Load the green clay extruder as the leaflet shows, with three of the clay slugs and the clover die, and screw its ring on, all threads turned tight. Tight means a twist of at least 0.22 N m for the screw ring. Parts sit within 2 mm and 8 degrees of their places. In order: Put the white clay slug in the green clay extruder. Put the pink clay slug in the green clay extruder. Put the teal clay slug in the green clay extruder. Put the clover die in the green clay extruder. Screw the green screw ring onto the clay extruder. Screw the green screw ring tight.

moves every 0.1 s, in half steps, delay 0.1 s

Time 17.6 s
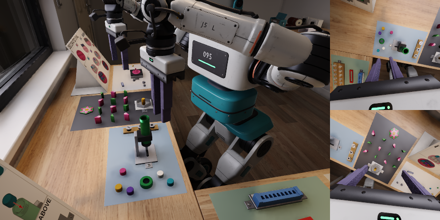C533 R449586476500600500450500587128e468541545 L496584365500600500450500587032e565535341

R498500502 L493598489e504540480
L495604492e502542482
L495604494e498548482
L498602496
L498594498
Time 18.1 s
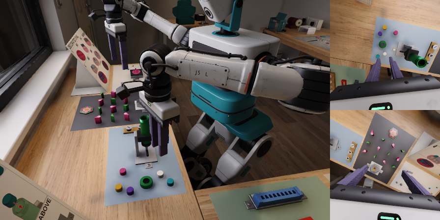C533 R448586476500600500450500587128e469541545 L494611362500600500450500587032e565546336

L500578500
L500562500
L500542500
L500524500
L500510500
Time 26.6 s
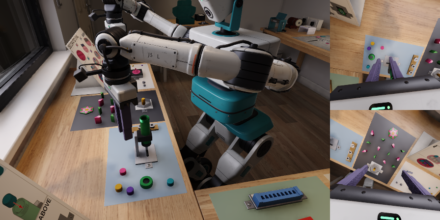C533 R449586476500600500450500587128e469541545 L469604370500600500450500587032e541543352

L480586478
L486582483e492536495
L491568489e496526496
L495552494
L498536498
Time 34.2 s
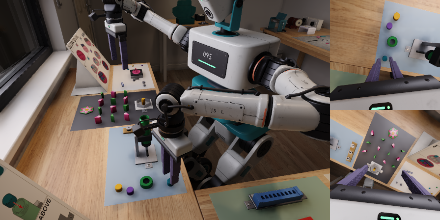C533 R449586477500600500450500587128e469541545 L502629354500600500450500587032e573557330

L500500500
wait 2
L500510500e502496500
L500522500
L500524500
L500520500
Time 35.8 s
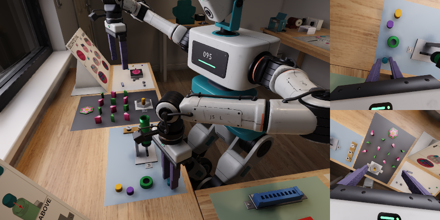C533 R449586477500600500450500587128e469541545 L502635354500600500450500587032e573558330

hold
hold
hold
L500486500
L500468500
L496440504
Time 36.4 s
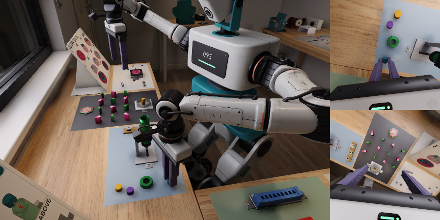C533 R449586476500600500450500587128e469541545 L502633354500600500450500587020e573558330

L495418510
L488404519e487456513
L483400530e476450520
L474404542e464452525
L467414553
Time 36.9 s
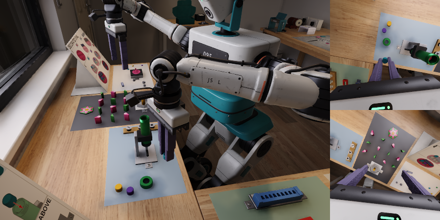C533 R449586477500600500450500587128e469541545 L499609360500600500450500587020e570549333

L459424564
L454436572
L452450575
L454464570e446470549
L463488558
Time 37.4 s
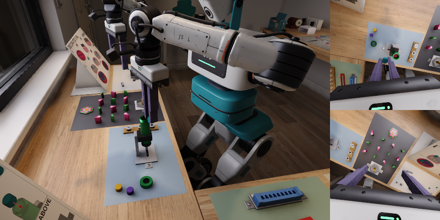C533 R449586477500600500450500587128e469541545 L487590378500600500450500587020e555538344

L474510542
L484522524
L493520509
hold
hold
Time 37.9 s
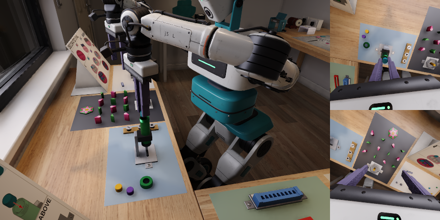C533 R449586476500600500450500587128e469541545 L482593386500600500450500587020e547537350

hold
L500510500
L500516500
L502516500
L502512500
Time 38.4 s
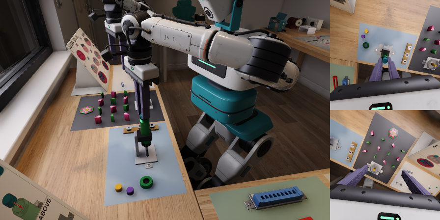C533 R449586476500600500450500587128e469541545 L482595386500600500450500587020e547538350

L500508500
hold
hold
L500500500
L500500500500500500520
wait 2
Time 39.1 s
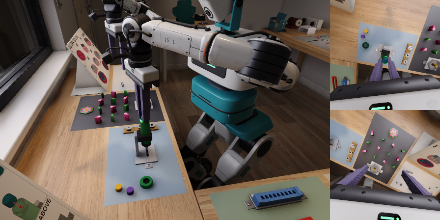C533 R449586477500600500450500587128e469541545 L482597386500600500450500587020e547539349

hold
hold
hold
L498488502500500500496
L497478510
L493472535
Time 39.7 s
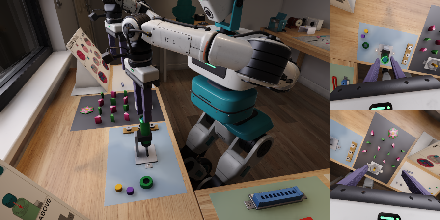C533 R449586476500600500450500587128e469541545 L482596386500600500450500587040e547538350

L485474560500498500500e473478539
L479492580500490500500e464480549
L478516588500482500500
L481544580500478500500
L484566568500476500500
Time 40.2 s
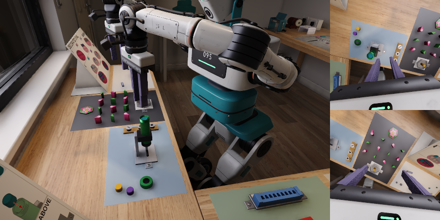C533 R449586477500600500450500587128e469541545 L478593403500600500444500583036e539534360

L487582555500474502500
L488588545502476502500e474526518
L491588537502480500500
L493582529500484500500
L494568523500492502500
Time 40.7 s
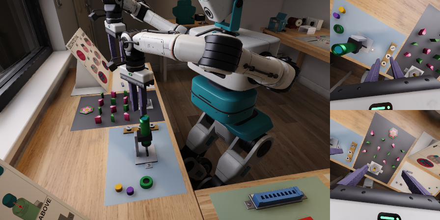C533 R449586476500600500450500587128e469541545 L474614418501600500427501568036e529541368

L497554514
L499536506
L498522502
L500510502
hold
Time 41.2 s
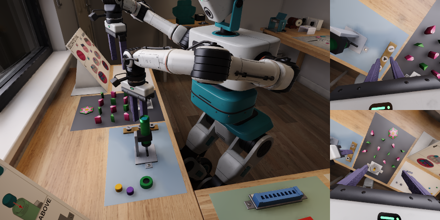C533 R449586476500600500450500587128e469541545 L473628422500600500424500565036e526548369

hold
hold
L500510500
L500518500
L502520500
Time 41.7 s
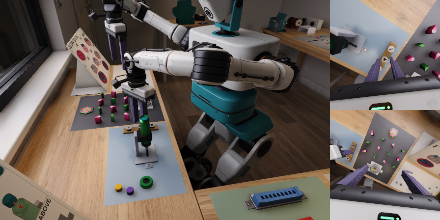C533 R449586477500600500450500587128e469541545 L474630422500600500424500565036e526548369

L502516500e500500500
L500510500
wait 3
L500500500500500500485
hold
hold
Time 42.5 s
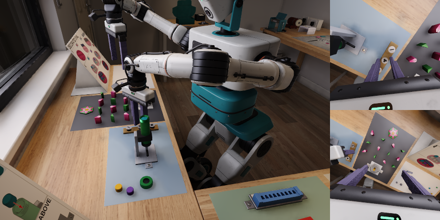C533 R449586477500600500450500587128e469541545 L474632422500600500424500565036e525549369

hold
hold
hold
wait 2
L500488498
L502470496
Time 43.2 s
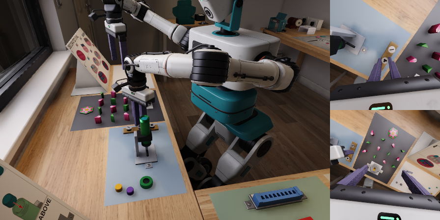C533 R449586477500600500450500587128e469541545 L474632422500600500424500565024e525549369

L503446490
L504424482500504500500
L507412469500514498500
L510408459500520498500e532462479
L512410451500524500500e536462475
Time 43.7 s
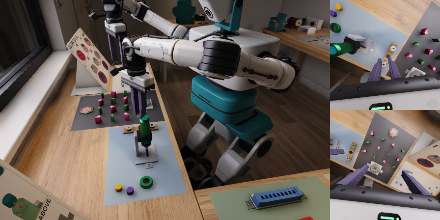C533 R449586477500600500450500587128e469541545 L475614416500600500429500571024e530542366

L513414443500526500500e536470473
L516422434500524498500e538478471
L518432430500522498500e538482471
L518452426498518500500
L520476426498512500500
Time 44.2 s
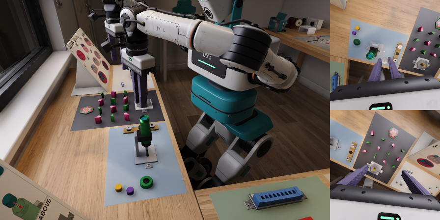C533 R449586477500600500450500587128e469541545 L479592399500600501447499585024e540535358

L515504438500506500500
L510526455500502498500
L506530475
L501522492
L500514498
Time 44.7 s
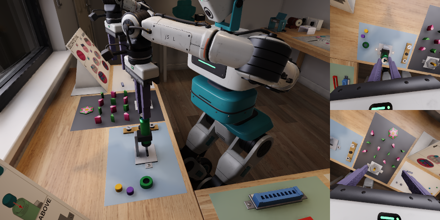C533 R449586476500600500450500587128e469541545 L482595386500600500450500587024e547538350

L500508500
L500504500
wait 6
L500500502
hold
hold
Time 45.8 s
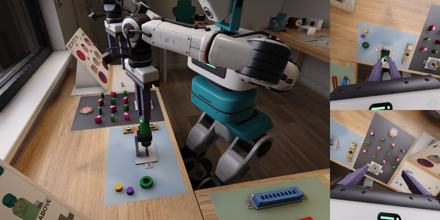C533 R449586476500600500450500587128e469541545 L482597386500600500450500587024e547539349

hold
hold
hold
L500500498
hold
hold
hold
L500500500500500500528
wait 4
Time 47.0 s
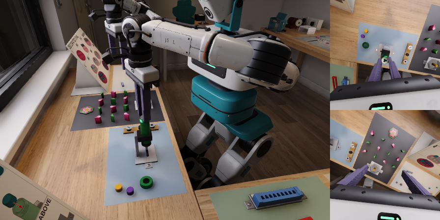C533 R449586476500600500450500587128e469541545 L482597386500600500450500587032e547539349

hold
hold
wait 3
L500488498
L501476490
L503472466
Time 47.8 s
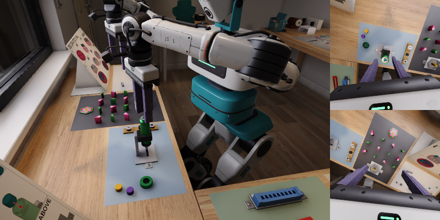C533 R449586476500600500450500587128e469541545 L482595386500600500450500587052e547538349

L503476440e525492486
L503492419
L504514413
L503548421
L502572436
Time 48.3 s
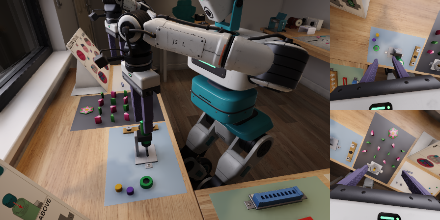C533 R449586477500600500450500587128e469541545 L483594367500600501450500587052e553539345

L502588454
L501592468e510536481
L502592476e509532485
L502584480
L501570486
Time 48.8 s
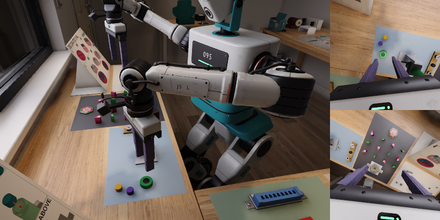C533 R449586477500600500450500587128e469541545 L484618357501600500450500587052e556550338

L499556492
L500538496
L500522498
hold
L500502500
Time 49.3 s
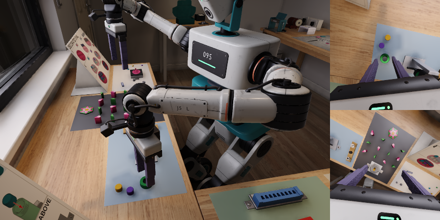C533 R449586476500600500450500587128e469541545 L484630355500600500450500587052e556556337

hold
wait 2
L500508500
L500516500
L500522500
L500524500
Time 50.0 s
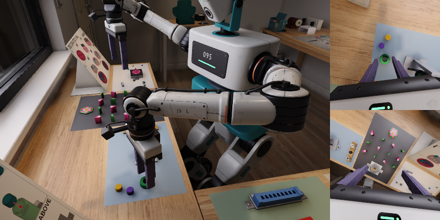C533 R449586476500600500450500587128e469541545 L484632355500600500450500587052e556557337

L502522500
L500516500
hold
hold
hold
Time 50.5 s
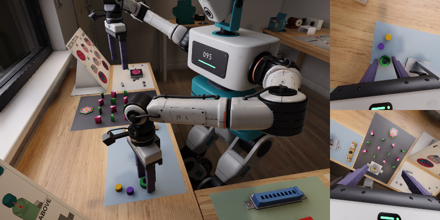C533 R449586476500600500450500587128e469541545 L484636355500600500450500587052e556560336

L500500500500500500477
hold
hold
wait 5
L500486500
L500468500e504480502
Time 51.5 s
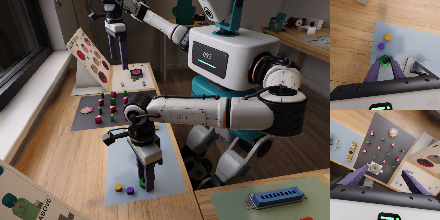C533 R449586477500600500450500587128e469541545 L484636355500600500450500587039e556559336

L500440502e506468503
L501418506e507464505
L499402512500500500500e501458510
L500396518e497454514
L498398528e494456519
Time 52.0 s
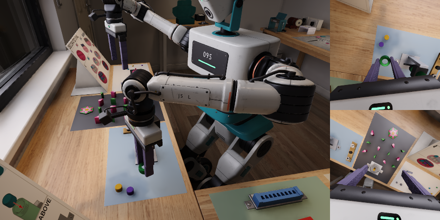C533 R449586476500600500450500587128e469541545 L484618356500600500450500587039e557551338

L498404540e488456523
L497412558e481456530
L496424573e477458534
L495448585
L496472587
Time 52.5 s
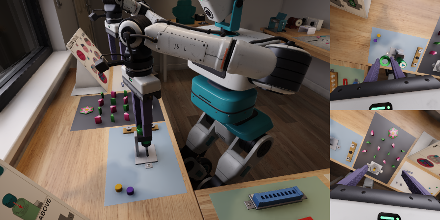C533 R449586477500600500450500587128e469541545 L483593369500600500450500587039e553539345

L496502573
L496524551
L498530526
L499524510
L500516502
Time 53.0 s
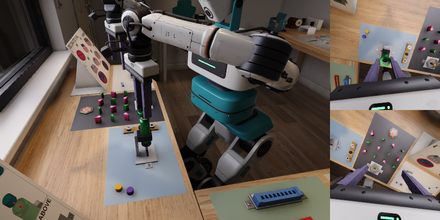C533 R449586476500600500450500587128e469541545 L482593386500600500450500587039e547537350

L500508498
hold
L500500500
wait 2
L500502500
hold
L500506500
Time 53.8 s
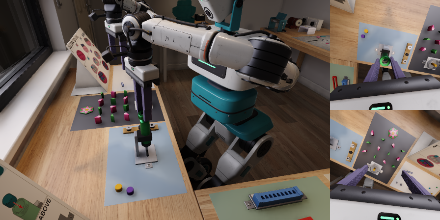C533 R449586477500600500450500587128e469541545 L482596386500600500450500587039e547538349

L500508500
L500506500
hold
hold
L500504500
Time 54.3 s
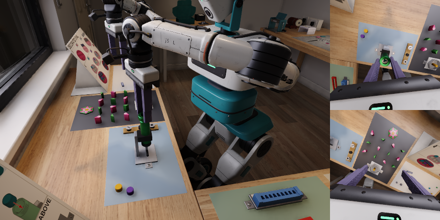C533 R449586477500600500450500587128e469541545 L482597386500600500450500587039e547539349

L500506500
L500506500
L500504500500506500500
L500502500500544500500e500502498
L500502500500586500500
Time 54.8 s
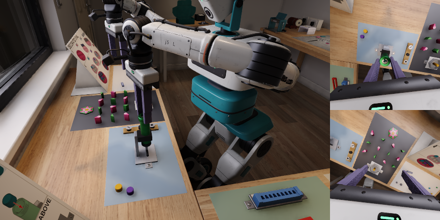C533 R449586477500600500450500587128e469541545 L482598386500600500456500590039e547539349

L500502500500604500500
L500502500500606500500e496516496
L500502502500606500500
L500502502500606500500
L500502502500606500500e496514496
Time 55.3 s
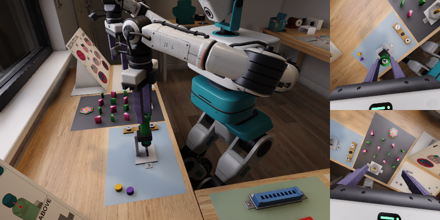C533 R449586477500600500450500587128e469541545 L482598386500600500549500587039e546543348

L500502502500606500500
L500502502500606500500
L500502502500606500500e496514498
L500502502500606500500
L500502502500606500500e498512498
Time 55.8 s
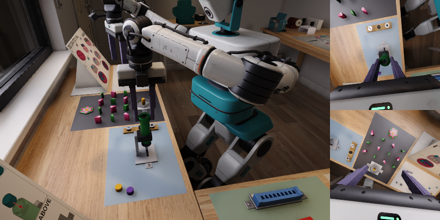C533 R449586476500600500450500587128e469541545 L482598386500600500600500505039e544547347

L500502502500606500500
L500502502500606500500e496506500
L500502502500606500500e504490500
L500502502500606500500
L500502502500606500500e498506500
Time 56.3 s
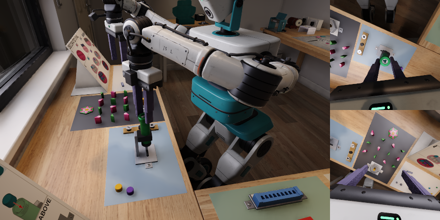C533 R449586476500600500450500587128e469541545 L482598386500600500558500418039e544548347

L500500502500606498500
L500500502500606498500
L500500502500600500500e498510498
L500500500500562500500
L500500500500522500500
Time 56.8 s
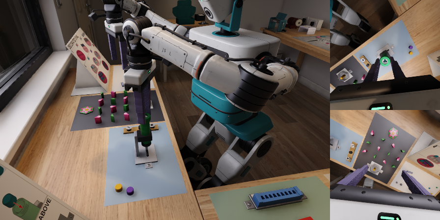C533 R449586476500600500450500587128e469541545 L482598386500600500467500405039e543551347

hold
hold
L500500500500500500510
L500500500500500500507
hold
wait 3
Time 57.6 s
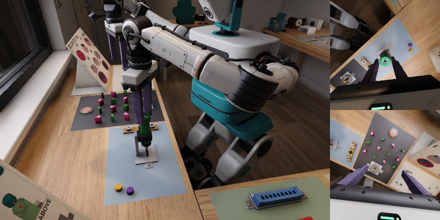C533 R449586477500600500450500587128e469541545 L482598386500600500463500407047e543551347

L500500500500492500500
L500500500500452500500
L500500500500412500500
L500500500500394500500e506486499
L500500500500390500500
